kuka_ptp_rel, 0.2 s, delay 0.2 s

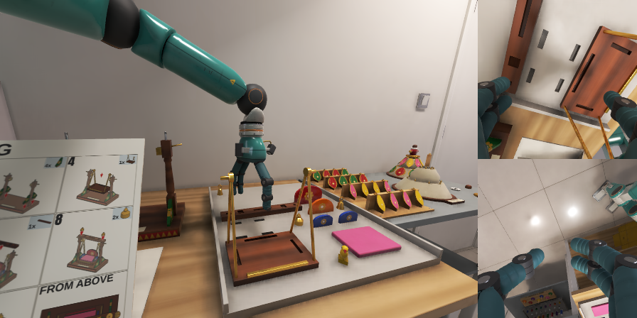R joints 4 146 -4 104 -35 70 55, 363 -407 327, 1 1 -100, -65 76 0, 29, tips 0 -24 145, 12 23 146, -12 23 147. L joints 107 74 -114 98 -68 63 -68, 457 318 115, -7 -6 -100, -20 -98 7, 105, tips 0 62 146, 12 -60 147, -12 -60 147. Torso joints 478. Base. Head 46 11. Camera 173 67 286, 68 70 -20, 72 -70 0

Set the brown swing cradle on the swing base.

R: PTP_REL {A1 -0.04, A2 0.05, A3 0.05, A4 0.05, A5 0.01, A6 -0.02, A7 0.06}
R: GRIP(29.8)
L: PTP_REL {A1 0.97, A2 -1.44, A3 -0.06, A4 5.68, A5 -4.31, A6 -1.41, A7 2.10}
L: GRIP(105.6)
